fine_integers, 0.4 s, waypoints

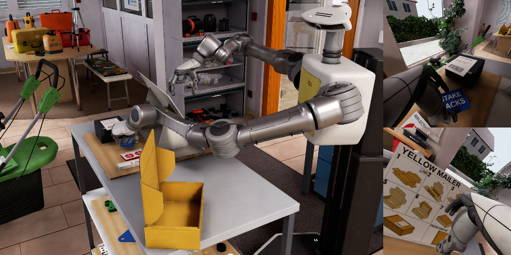R 576 -236 207, 7 1 -100, 99 14 7, 74, tips 11 6 134, 26 97 136, 7 96 135, -11 43 71. L 824 -105 44, -5 -53 -85, -99 12 -2, 35, tips 12 -9 134, 17 -74 135, 7 -47 71, -11 -44 63. Base. Camera 571 1304 692, -2 -92 -39, -100 3 -2
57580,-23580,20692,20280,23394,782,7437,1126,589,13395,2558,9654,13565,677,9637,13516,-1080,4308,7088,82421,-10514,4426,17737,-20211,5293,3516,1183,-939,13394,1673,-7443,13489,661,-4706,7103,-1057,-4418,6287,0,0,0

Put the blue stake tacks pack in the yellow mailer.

57542,-23523,20708,20268,23381,785,7473,1170,561,13397,2556,9672,13564,673,9620,13518,-1081,4358,7064,82452,-9842,5440,17725,-20210,5330,2027,1273,-3173,13188,1838,-5715,12996,661,-4806,6803,-1057,-4518,6087,-19,19,2
